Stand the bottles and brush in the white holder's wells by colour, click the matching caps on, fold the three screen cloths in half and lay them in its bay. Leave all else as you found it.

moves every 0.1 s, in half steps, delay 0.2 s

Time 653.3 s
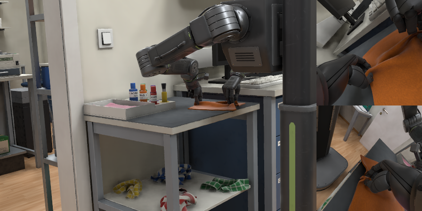C509 R579567687501600500431501427000t515538601i519551605m505547603r492536547l482535542e662497712 L541568700500600500469500405003t515459597i519443604m506445602r492466552l483467547e495515613

Lt498508504i500504500r500500498
Lm500501501
L499506494t499510503i500500501m500497501r500500501l500500501
Lt499516503i500494501m500491502l500500503
Lt499519502i500491500m500488501r500499504
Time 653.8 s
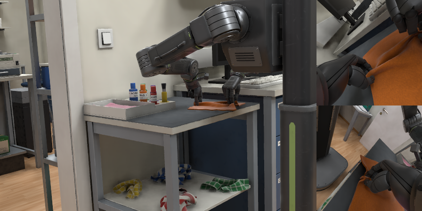C509 R579566687501600500431501427000t515538601i519551605m505547603r492536547l482535542e662497712 L541568700500600501469501405010t514467602i519443605m506446604r492467550l482467545e495515613

L499506496t499518501i501491500m500488501r500500504l500501502
Lt500516501i501490500m500489501r500499503l500500501
Lt500516500i501491500m500491501r500500502l500500502
Lt500514500i501491500m500492501
Lt500513500
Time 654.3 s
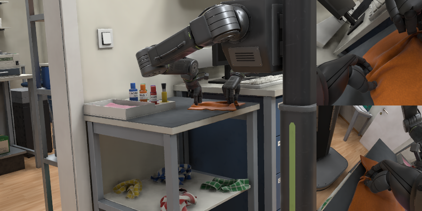C509 R579566687501600501431501427000t515538601i519551605m505547603r492536547l482535542e662497712 L541568699500600500469500405033t513482604i520437605m505436604r492466555l482468548e495515613

L499504496t500511500
Lt500500501i500501501m500500501
Lt501488499i499506500m500504500
Lt502469493i499515498m499513497r500500498l500499498
L500506498t505454482i498523495m499521493l501500498
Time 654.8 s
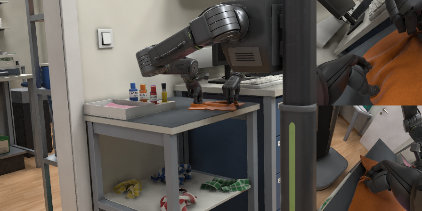C509 R579566687501600501431501427000t515538601i519551605m505547603r492536547l482535542e662497712 L541568699500600500469500405044t513490604i520433605m505434605r492466555l482467550e495514613

Lt505459481i498524494m499522492r500500497
Lt503477489i498519495m500515495l501500498
Lt501489496i499514497m500510498r500500498
L497504494t500494499i499510498m500507500r500500498l500500498
L497506496t499500501i500508499m500505500r500500498l500500498
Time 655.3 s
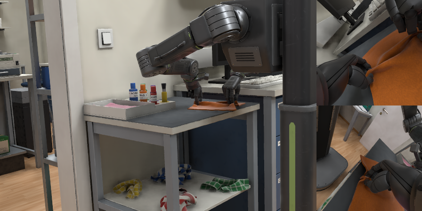C509 R579566687501600500431501427000t515538601i519551605m505547603r492536547l482535542e662497712 L542568700500600501469501405002t515461598i519445604m505448602r492466552l483467547e495515613

Lt499503502i500507499m500503500r500500498
Lt499503502i500506499
Lt499506502i500503499m500499500r500500501l500500501
L499506494t498512503i500498500m500495501l500500503
Lt498514503i500496500m500493501r499499504l500501503
Lt498513502m500493501
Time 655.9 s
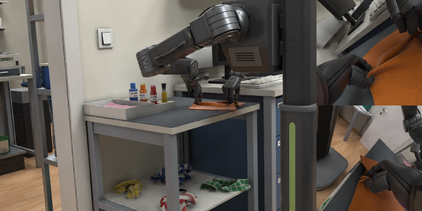C509 R579566687501600500431501427000t515538601i519551605m505547603r492536547l482535542e662497712 L541568700500600501469501405008t514468602i520445605m505448604r492466551l482467546e495515613

Lt499512502i500496501m500493502r500500503l500500501
Lt499511502m500494502r500500502l500500501
Lt499511502i500496501m500494502l500500501
Lt500503501i500498501m500497501r500500501l500500502
Lt501492498i500503499m500503499r500500499l500499500
L499504496t502483495i500507498m500508498r500500497l501499498
Lt503477492i499511497m500511497
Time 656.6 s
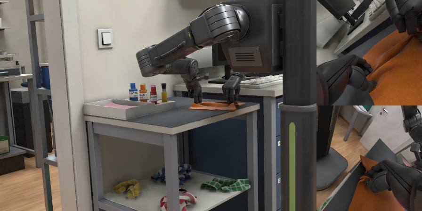C509 R579566687501600501431501427000t515538601i519551605m505547603r492536547l482535542e662497712 L541568699500600500469500405021t512477604i519444605m505443605r492466555l482468550e495515613

Lt503473488i498514496m499513495
L499504496t504472483i497519493m499515493r500500498l500500498
Lt503475485i498518493r500500498
L497506496t503479489i499516495m500512495r500500498l500500498
Lt502484492i499513496m500509496r500500498l500499498
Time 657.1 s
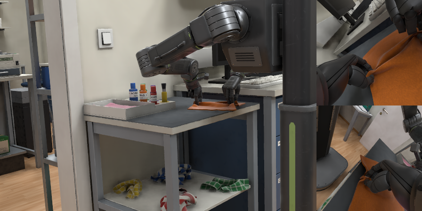C509 R579566687501600500431501427000t515538601i519551605m505547603r492536547l482535542e662497712 L542568700500600500469500405002t513463601i518447604m504450603r492466552l482467547e495515613

Lt501489496i499510497m500507498r500500498
Li499511497r500500498l500499498
Li499511497r500499498
Lt502481491i498515495m500511495l500499499
Lt505470479i497522490m500518490
L499506494t505468478i496523490m500519490r500499499
hold
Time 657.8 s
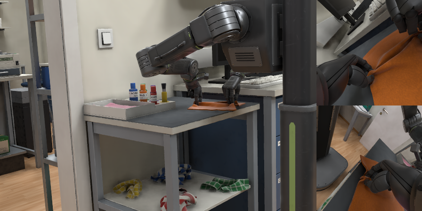C509 R579566687501600500431501427000t515538601i519551605m505547603r492536547l482535542e662497712 L541568700500600501469501405002t514463602i520447605m504450604r492465548l482465543e495515613

L495504497t506469478
Lt505468477i496523489m500518489
Lt504467477
Lm500518490r499499500
L499506496i496524489
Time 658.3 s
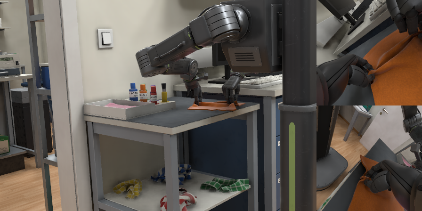C509 R579566687501600500431501427000t515538601i519551605m505547603r492536547l482535542e662497712 L541568700500600501469501405000t516463602i521448605m505453604r492464547l482465543e495515613

Li496524489
Lt504467476m499518489
Li496525489
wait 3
R500494498 L499502496
R500486498500498500500 L499494496m499518489
R499474496 L499480496498502500500
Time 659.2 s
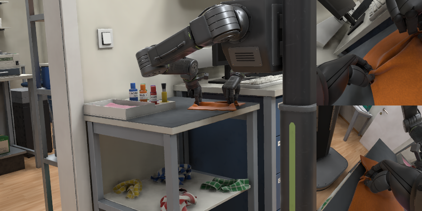C509 R579566687501600500431501427000t515538601i519551605m505547603r492536547l482535542e662497712 L541568700500600501469501405000t516463602i521448606m505453604r491464547l482465543e495515613

R499462496500496500500 L500464498i495525488
R499448494500494500500 L498446500500504500500t504466475
R497436494500492500500 L498432502500504500500
R497428494500492500500 L498424502500506500500
R497422494500492500500m499482489 L498416502500506500500
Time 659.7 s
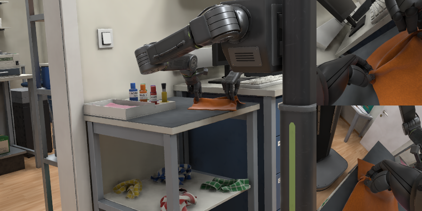C509 R579558687500600500434500425000t515538601i519551605m505547603r492536547l482535542e663495711 L541560700500600500468500405000t516463602i521448606m505454604r491464547l482465543e494511614

R497420493500490500500 L496414501500506500500
R494420491500490500500 L496414501500506500500
R489422486500492500500 L491418498500510500500e491450506
R481426477 L489422494500512500500
R474430468 L482426489500516500500m499518489
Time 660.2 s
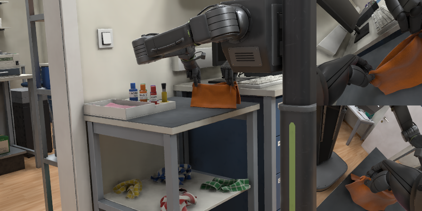C509 R578542686500600501439500421000t515538602i519551605m505547604r492536547l482535542e663491712 L540543701500600500463500407000t516463602i521448606m505454604r491464547l482465543e492502615

R466432462 L477430486500518500500
R463436456 L472434483500520500500
R459438455500502500500 L470438481500520500500t503465475
R456448451 L469446475498518500500
R454456448e426492528 L464454470498516500500
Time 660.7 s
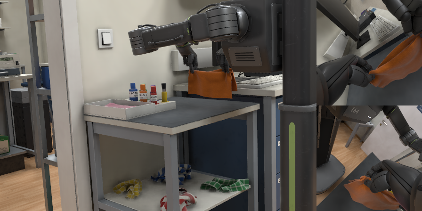C509 R571528679500600501439501421000t515538602i519551605m505547604r492536547l482535542e654491716 L536529698500600500452500412000t516463602i520448606m505454604r491464547l482465543e489495613

R449472444500502500500e415494526 L458470459498514500500t503465475
R446484439500504500500 L452482452500512500500i495526488
R441494436 L447494447500510500500
R441496436498504502500 L445498445m499518488
R439498436498504502500 L447498443500506500500i495526487
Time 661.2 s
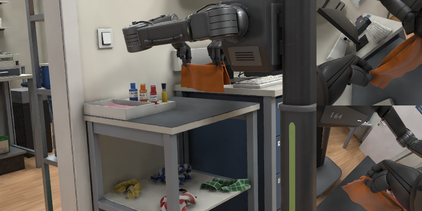C509 R561523668501600501438501422000t515538602i519551605m505547604r492536547l482535542e637491721 L527523691500600500443500418000t517463602i520448606m505454604r491464547l482465543e484493605

R441498436 L447500443498506500500t503464474m499518488
R441500436500504500500 L447498443498508500500
R441500436500504500500 L447500443498508500500
R439500436500504502500e398494487 L447500443500508500500
R439500436500504502500 L447498445500508500500e483498440
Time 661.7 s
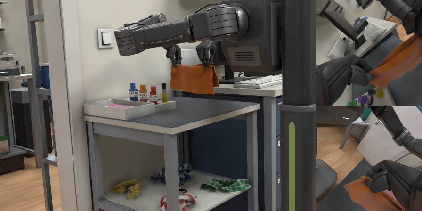C509 R548522655501600500436501423000t515538602i519551605m505547604r492536547l482535542e616492722 L515523679500600500439500420000t517462603i520448606m505455604r491464547l482465543e479495593

R439500436500504502500 L447498445500508500500e485496444
R441498436500504502500 L447498445
R441500436500504502500 L447498445498506500500e489490443
R442500438500504502500 L447498445498506500500e492486445
R440500442500504502500 L448498449500508500500e493486452
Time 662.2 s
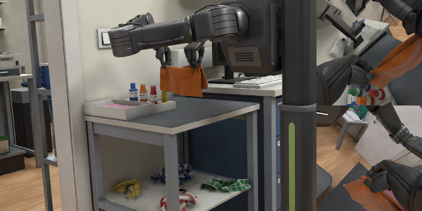C509 R536523642501600500434501425000t515538602i519551605m505547604r492536547l482535542e595490717 L504523668500600500436500423000t517462603i520448606m505455604r491464547l482465543e476495580

R442500450 L447500457e496494456
R440500473500504502500 L447500477503504504500
R441498499 L445498502505500505500i495527487
R442500527 L446498528507498507500
R441500546 L445498545510496508500
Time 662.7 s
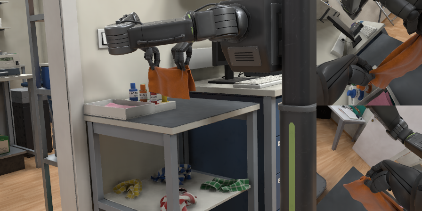C509 R523523633501600501432501426000t515538602i519551605m505547604r492536547l482535542e582489710 L493523661499600502433501426000t517462603i520448606m505455604r491464547l482465543e475493572

R442498558 L445500555512496510500
R442498560 L446500559514496512500
R442498562 L444500559514494512500
R442498560 L444498561514494512500
R442500562 L444498561514494512500e509496547
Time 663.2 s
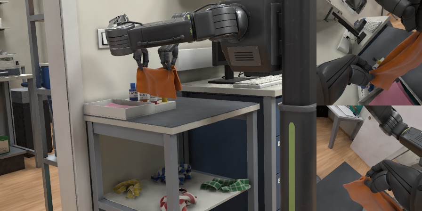C509 R510523644500600500432501427000t515538602i519551605m505547604r492536547l482535542e580491709 L480523672493599509435503424000t517462603i520448606m505455604r491464547l482465543e476494580

R442500562 L444498561514494512500
R442500562 L444498561514494512500
R442498562e481498485 L446498561514494512500
R442498560e474496480 L446498561514494512500
R442498562e469492477 L446498561514494512500
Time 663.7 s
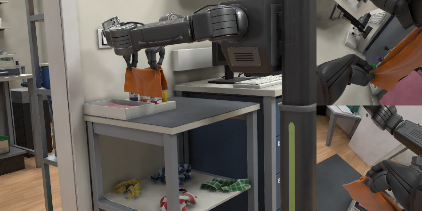C509 R497523656500600500432500427000t515538602i519551605m505547604r492536547l482535542e577492707 L468523685486597518437506422000t517462603i521448606m505455604r491464547l482465543e478493590

R444500559 L448498559514494512500
R449502554 L451502556516494509500
R458508547 L460508546516494507500
R470514534 L470516536517496505500
R482522524 L482522524517496503500
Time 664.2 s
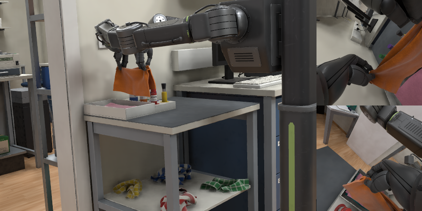C509 R486523668500600500432500427000t515538602i519551605m505547604r492536547l482535542e571491702 L457524697480594527440510421000t517462602i521448606m505455604r491464547l482465543e483493602

R492528512 L492528514518498501500
R499530506500500500500 L499528506516498501500
R500526502 L502526502514498499500
R502520502 L502518500512498500500m499518488
R504514499 L504512499
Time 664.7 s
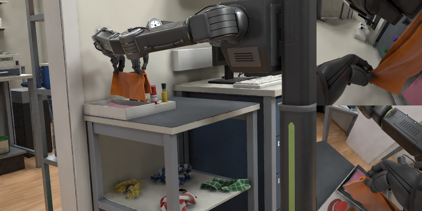C509 R483529672500600500432500427000t515538602i519551605m505547604r492536547l482535542e570494700 L454529701479590537441519422000t517462602i521448606m505455604r491464547l482465543e484498603

hold
L504502499
hold
hold
hold
hold
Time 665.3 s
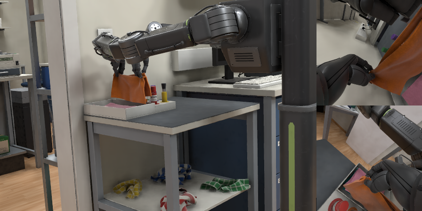C509 R483531672500600500432500427000t515538602i519551605m505547604r492536547l482535542e570495700 L454531701479589540441522422000t517462602i521448606m505455604r491464547l482465543e483501602

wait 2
L504498499500500498500
L506498497499500496500
L507498497497502494500
L507498495495502493500
L509496494493504493500
L511496492492504491500
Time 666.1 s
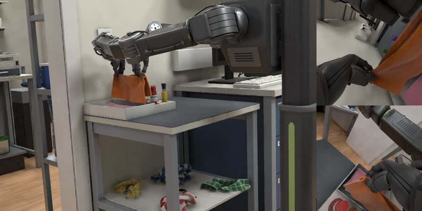C509 R483531672500600500432500427000t515538602i519551605m505547604r492536547l482535542e570495700 L455531700482590540441522422000t517462602i521448606m505455604r491464547l482465543e484500602

L509496492492504491500
L509498492492504491500
L509498492492504491500
L509498494493502493500
L507498495493502495500
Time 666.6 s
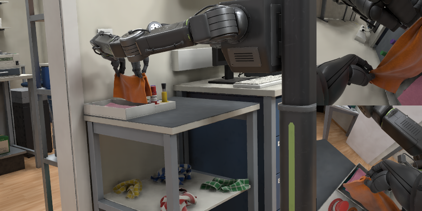C509 R483531672500600500432500427000t515538602i519551605m505547604r492536547l482535542e570495700 L456531699489593535440522423000t517462602i521448606m505455604r491464547l482465543e485499605

hold
L506498497
hold
hold
hold
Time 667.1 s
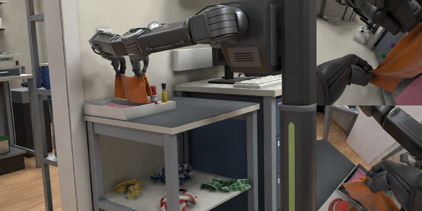C509 R483531672500600500432500427000t515538602i519551605m505547604r492536547l482535542e570495700 L456531699492594532440521423000t517462602i521448606m505455604r491464547l482465543e485498607

hold
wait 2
L508498499
hold
hold
L506498499500500498500
